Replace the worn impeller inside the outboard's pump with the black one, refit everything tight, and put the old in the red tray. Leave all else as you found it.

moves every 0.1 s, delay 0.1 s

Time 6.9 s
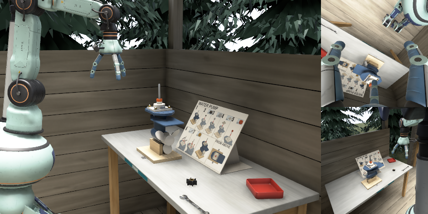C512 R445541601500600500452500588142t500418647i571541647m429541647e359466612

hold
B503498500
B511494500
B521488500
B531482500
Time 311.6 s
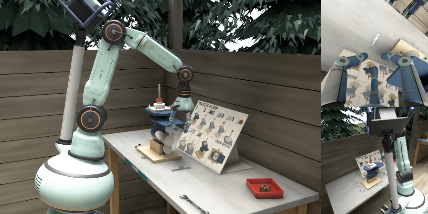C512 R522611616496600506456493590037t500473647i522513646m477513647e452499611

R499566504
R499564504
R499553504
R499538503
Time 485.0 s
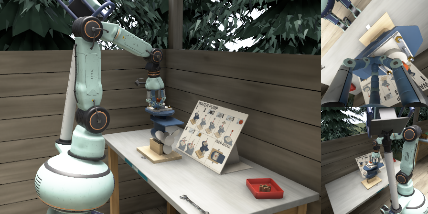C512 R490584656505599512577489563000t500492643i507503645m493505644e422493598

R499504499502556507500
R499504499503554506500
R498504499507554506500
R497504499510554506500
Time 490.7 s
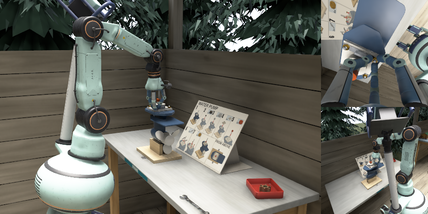C512 R490585655504599511407508464012t500486647i513507647m488507647e422493599

Rt500509495i490494494m511494493
R500501500500504500500t500512494i487492492m514492491
R500500500501524502500t500511495
R500500500502545505500i487493492
R500502500502555507500t500503499i487496493m508496496
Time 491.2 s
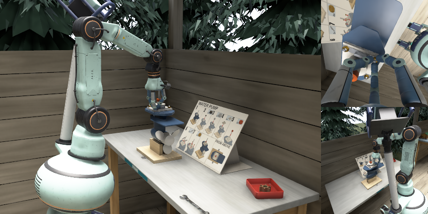C512 R490585655504599511403507478005t500491644i513505646m491504645e422493598

R500503500502557507500t500503499i491498496m509495495
R500503500502556506500t500504499i490498496m509494495
R500503500502557506500t500504498i490497495
R500503501503558507500m509494494
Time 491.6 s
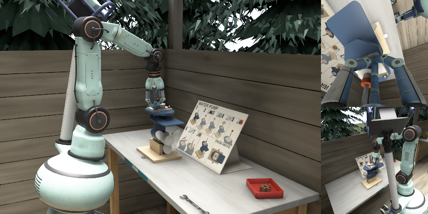C512 R490585655504599511418497557000t500494643i510502644m493505645e422493598

R500503501503557507500
R500503501502557507500
R500503501502557506500
R500503501503556506500
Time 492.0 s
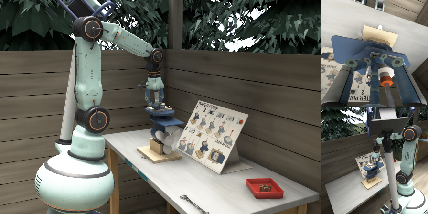C512 R490585655504599511492489599000t500494643i509503644m493505645e422493598

R500503501503557506500
R500503501503557507500
R500503501503558507500
R500503501502556506500
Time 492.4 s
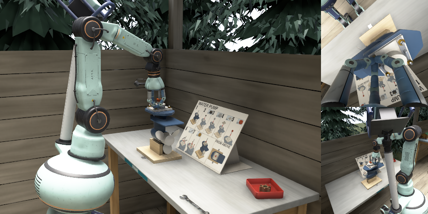C512 R490585655504599511570489570000t500494643i509503644m493504645e422493598

R500504501503557506500
R500504501504557507500
R500504501505556507500
R500504500507558507500
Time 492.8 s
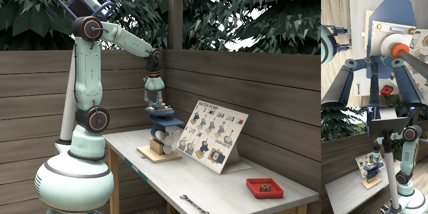C512 R490585655504599512600496495000t500493643i509503644m493504644e422493598

R500504500509556506500
R500504501506557507500
R501504502502556509500
R501504502499556510500
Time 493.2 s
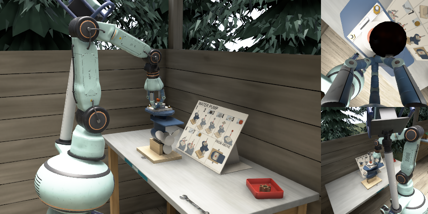C512 R490584655506598517553511416001t500494643i510502644m493506644e419493597

R501504502498552510500t500502500i490499496m508493495
R501504502498533506500t500502500i489499495m509491494
R501504501499512502500
hold
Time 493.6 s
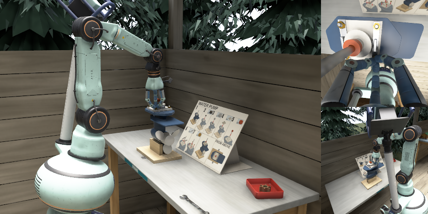C512 R490584655504599512496512401000t500496642i510503645m494508645e422493598

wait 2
Rt500498501i493499496m504494496
Rt500492503i500503500m497498500
Rt500487505i505506502m492501502
Rt500486505m490501502
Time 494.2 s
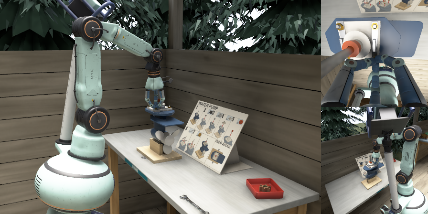C512 R490584655504599511494512401002t500494642i510504644m493507644e422493598

Rt500488505m490502503
Rt500496501m491502503
R500498500m498501501
R500494500502500499500t500496501m501500500
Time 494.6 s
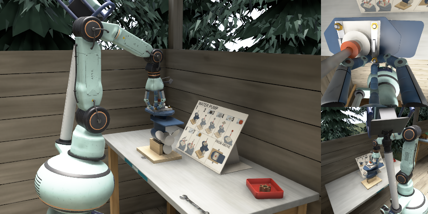C512 R490585655504599511494512401019t500484646i515509646m483509647e422493598

R500489499505500498500
R499486497507497497500
R500486496502483496500t500500501
R501490495496468496500t500501500
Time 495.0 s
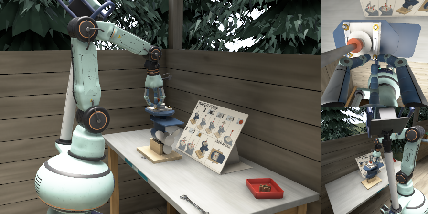C512 R490580655506598518500519402021t500480647i515509646m484509647e417494596

R503494495492459496500t500502499
R503496494492455496500t500501499
R503496493492452497500
R503498492492453498500
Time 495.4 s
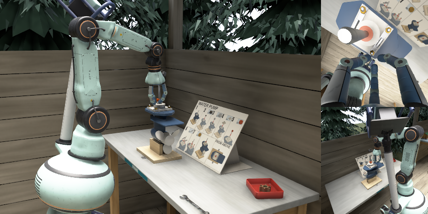C512 R491577652504599511559507420020t500482646i515509646m484509647e418493597

R505499491493453499500
R505499491494455500500
R505499491495463501500
R504500492496474501500
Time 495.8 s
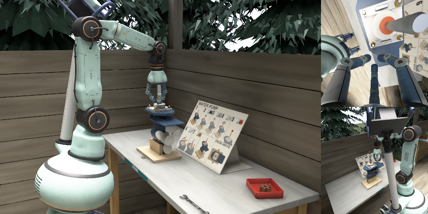C512 R493577648501600503597500476020t500482646i515509646m484509647e421493599

R503500496498486500500
R501500499499495500500
hold
hold
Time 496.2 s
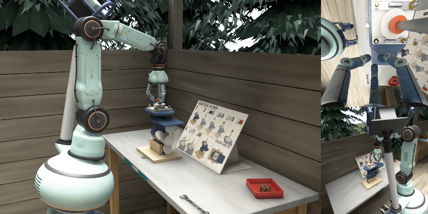C512 R494577646500600500600500494020t500482646i515509646m484509647e422493600

hold
Rt500491504i508505504m493504503
Rt500470507i526515507m475515506
Rt500453504i543525503m457525503
Rt500452498i546527497m454527497
Rt500465493i533519493m467519493
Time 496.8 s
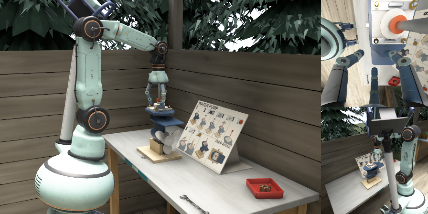C512 R494577646500600500600500494074t500454653i538522653m462522653e422493600

Rt500481494m483510494
Rt500492497
hold
hold
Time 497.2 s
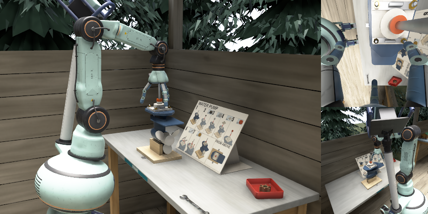C512 R494577646500600500600500494142t500419647i570541647m430541647e422493600

hold
R503502494t500506500i494496500m505497500
R507505486500499500500t500513500i489493500m511494500
R512509478500497500500t500512500i489494500m510494500
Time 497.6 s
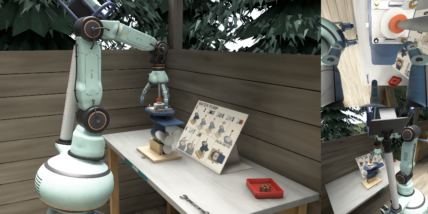C512 R495577644500600500600500494140t500422647i567539647m432539647e422493601

R517512470500496500500t500509500i490494500m510494500
R520515463500496500500t500506500i490494500m510494500
R522518458499495500500t500505500i490494500m510494500
R522519457499493499500t500505500i490494500m510494500
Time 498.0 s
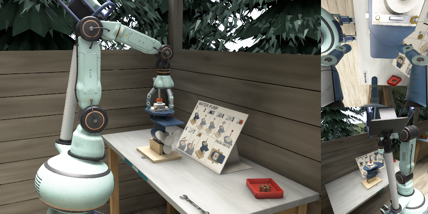C512 R501582632499600501600501499114t500433647i555532647m444532647e423493605

R522521455499491499500t500507500i490494500m510494500
R519521456499490500500t500508500i489494500m510494500
R518523457499489500500t500509500i489494497m510494498
R516525456499488499500t500509500i490494492m510494493
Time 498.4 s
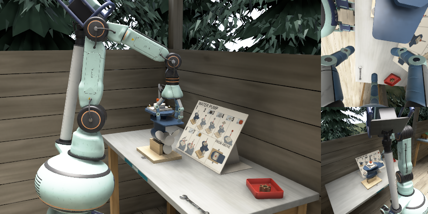C512 R511591613499600501599501512089t500441647i543524647m456525647e431494610

R514526456499488499500t500509500i488493487m510494490
R511527457499488499500t500508499i490494489m511494488
R510529456499487500500t500511493i492496493m510495492
R508530457499488500500t500512490i497499498m503498496
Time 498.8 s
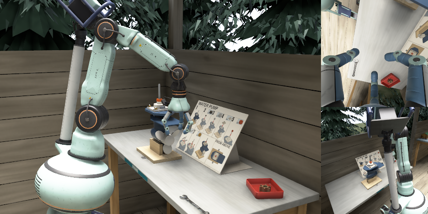C512 R517602594500600501596500529060t500453647i528516635m470517637e443496610

R508530458499490499500t500513488i498499500m502499499
R507530458499492499500t500512492i500499500
R507531458499493500500t500504501i497498499m505497499
R507532458499495500500t500495504i499499500m502499500
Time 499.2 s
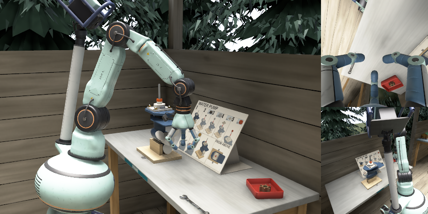C512 R520616575500600501590500544043t500469634i524514633m475515633e457500604

R507531458t500498499
R507531457499499499500t500503495
R508530457t500505496
R509531458t500504498
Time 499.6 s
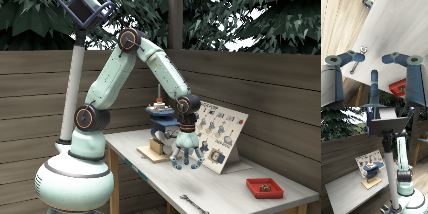C512 R523629557500600501588500548041t500469634i523513633m477513633e471507592

R509530459i499500499m500500499
R508527462i500501500m499500500
R507522468
R505517476i501500500
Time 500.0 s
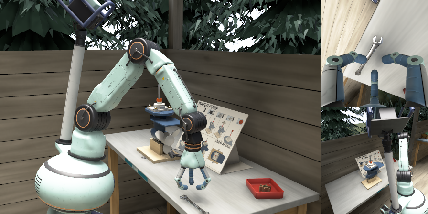C512 R527643537500600501588500548038t500472632i523514632m477513632e482520577

R504511485499500500500
R502505492
hold
hold
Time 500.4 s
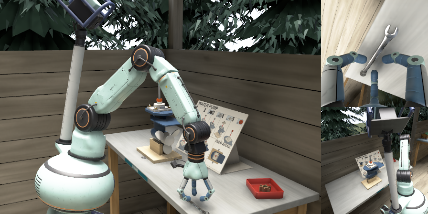C512 R529647531499600500588500548039t500472632i524513632m476513633e484523574

hold
hold
R503509501
R506517501
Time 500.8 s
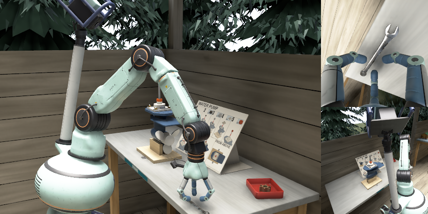C512 R529648531500600500588500548039t500472632i524513632m476513633e485523573

R506519500
R503515500
R500509500
R500502500500500499500
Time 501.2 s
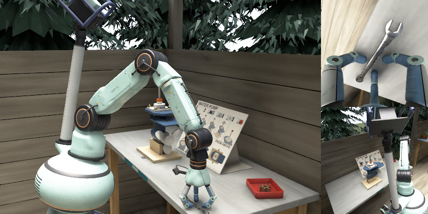C512 R531655531499600500588501548039t500472632i524513632m476513633e488527572

hold
Ri500500501m500501501
hold
R500502500t500500501i500501501
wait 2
R500503500t500505500i496498500m504498500
hold
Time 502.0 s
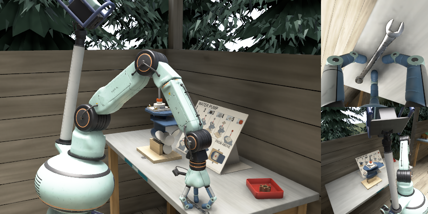C512 R531655531500600500588500548038t500473632i524513632m477513632e488527572

Rm504498500
Rt500503501i496498501m504498501
hold
Rt500502501i497498501m504498501
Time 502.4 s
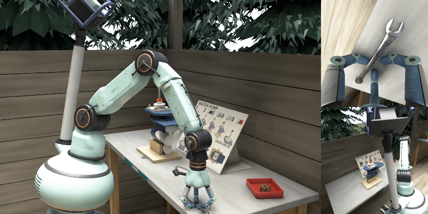C512 R531655531500600500588500548027t500478632i519511632m482511632e488527572

Rt500503500i496498500m504498500
Rt500504500i496498500m504497500
Rt500504500i496498500m504498500
Rt500501501i496498501m504498501
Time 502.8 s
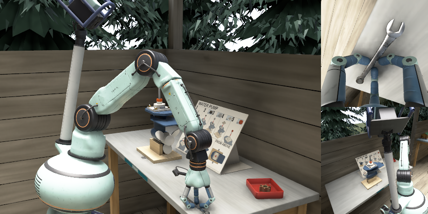C512 R531655531500600500588500548020t500481632i515509632m485509632e488527572

Rt500498501m504498501
Rt500498500i496497500m504497500
R499503500i496497500m504497500
Ri496497500m504497500
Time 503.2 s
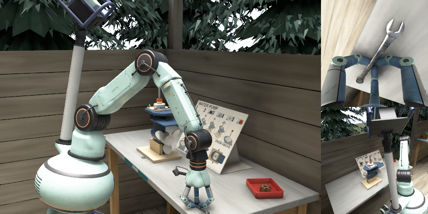C512 R531655531500600500588500548014t500480632i511507632m490506632e488527572

Ri496497500m504497500
Ri496497500m504497500
Ri496497500m504497500
Ri496497500
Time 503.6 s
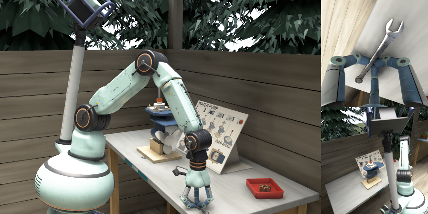C512 R531655531501600500588500548009t500479633i507505633m494504633e488527572

Rt500503499i498498498m502498498
Rt500505498i496497496m504497496
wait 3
R499498500
R499493500
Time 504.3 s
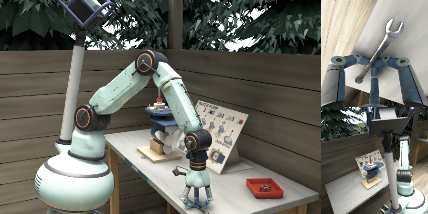C512 R531655531500600500588500548008t500480632i507505632m493504632e488527572

R499489500
R500487501
R503484508500497500500
R505479516500494500500
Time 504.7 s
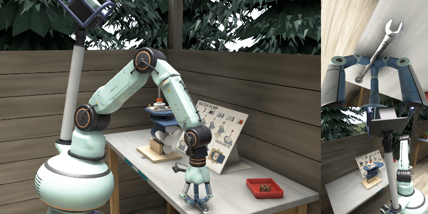C512 R531651531500600500588500548008t500480633i507504632m493504632e486525573

R508470525500490500500
R510462533500487500500
R510459537500485500500
R509460537501484500500
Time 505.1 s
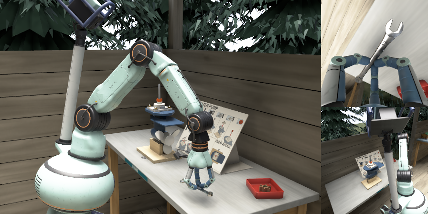C512 R534638542501600499580500560008t500480633i507504632m493504632e482517582

R509460539501482500500
R508462540500481500500
R507463542500480500500
R505464543501478500500
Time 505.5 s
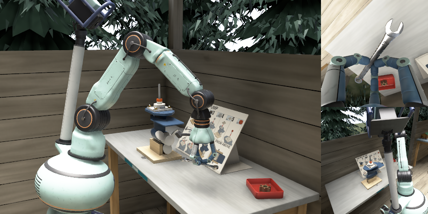C512 R538621559502600499561500579008t500480633i507504632m493504632e473509594

R504466543501477500500
R504467544500477500500
R503467546500475500500
R501469546500474500500
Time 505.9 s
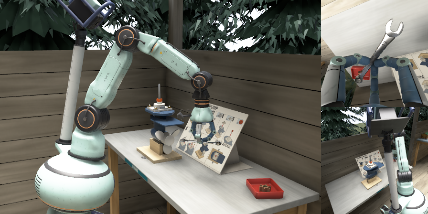C512 R539605578502600500531500595008t500480633i507504632m493504632e464503603

R500471547501473500500
R498472548500472500500
R497473549500470499500
R496475549500470499500
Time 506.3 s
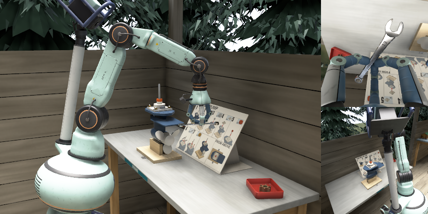C512 R539592599503600500490501599008t500480633i507504632m493504632e456500609

R494477550500469500500
R492479551500468500500
R491480551500468500500
R490482551500468499500
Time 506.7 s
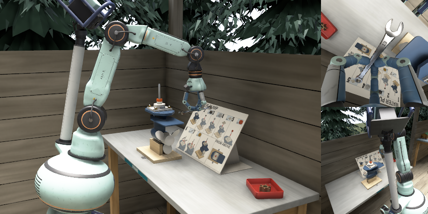C512 R536582621504600500445502584008t500480633i507504632m493504632e449498612

R487485553499467499500
R485487552499467500500
R483489551499467500500
R481492551499467499500
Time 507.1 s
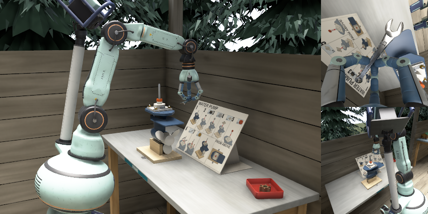C512 R530574644505600500412505547008t500480633i507504632m493504632e446497614

R478494552500467499500
R476497551500468500500
R474501548499470500500
R471503548499471500500
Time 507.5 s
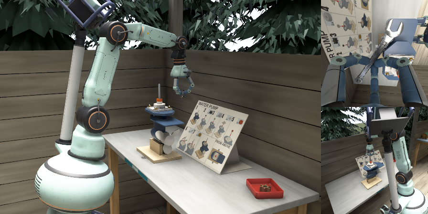C512 R521571666506600501400506500008t500480633i507504632m493504632e446497616

R468506546499474499500
R465509544499478500500
R463513540500486500500
R461516536501493500500
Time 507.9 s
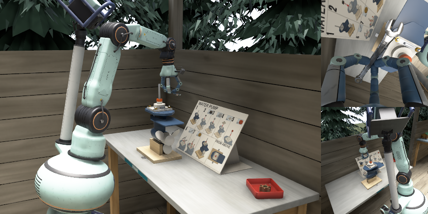C512 R506574686507600500408507461008t500480633i507504632m493504632e446498620

R459518531501497501500
R459520527
R470520518
R481518509
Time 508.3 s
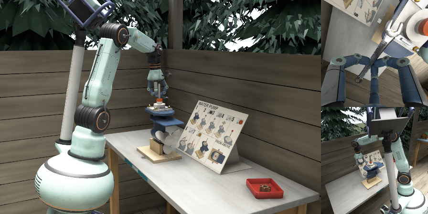C512 R489581700507600501411507454008t500480633i507504632m493504632e445499623

R492510503
R497503500500500500500
hold
hold
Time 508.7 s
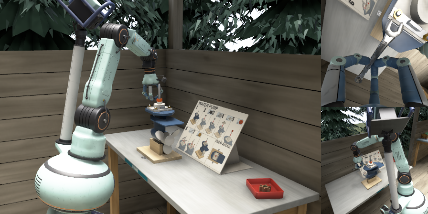C512 R483586702507600501411507455008t500480633i507504632m493504632e445499625

R501500500
hold
hold
hold
R502501496502499497500
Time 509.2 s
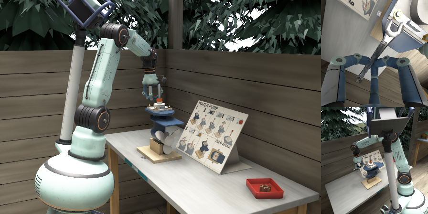C512 R484586702507600501411507455008t500480633i507504632m493504632e445499625

R504502492503498495500
R505502490502498496500
R505502492
R503503496
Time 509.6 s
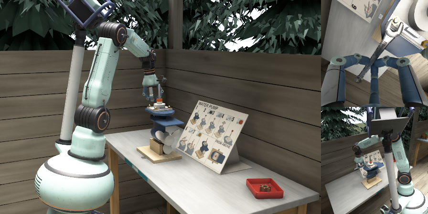C512 R485587699512599505413513453008t500480633i507504632m493504632e444498621

R501504498
R501503500
R502501501
R502500502
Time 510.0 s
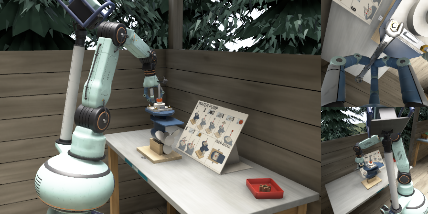C512 R486588699512599504413513453008t500480633i507504632m493504632e444498621

R502500502
R500500500
R499500499
R498501498
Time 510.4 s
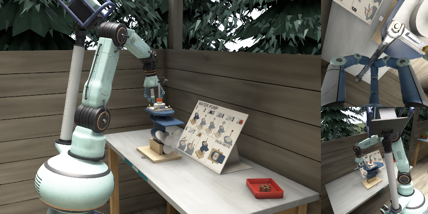C512 R487588699512599504413513453008t500480633i507505632m493504632e444498621

Rt500505498i496497497m505497497
hold
R502501500500501500500
R505501502500506500500
